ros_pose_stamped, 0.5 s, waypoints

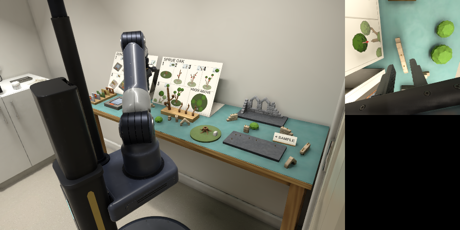R 398 490 115, 0 -1 -100, -86 -52 0, 31. Base. Camera -256 -647 598, 53 72 -46, 78 -62 -7
pose: {position: {x: 0.3976, y: 0.4900, z: 0.1147}, orientation: {x: 0.871, y: -0.491, z: 0.002, w: 0.004}}
gripper: {position: 0.0307}
base: {forward: 0.0000, left: 0.0000, turn_left: 0.000}

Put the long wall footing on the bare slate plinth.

pose: {position: {x: 0.3986, y: 0.5127, z: 0.0458}, orientation: {x: 0.860, y: -0.510, z: -0.001, w: 0.001}}
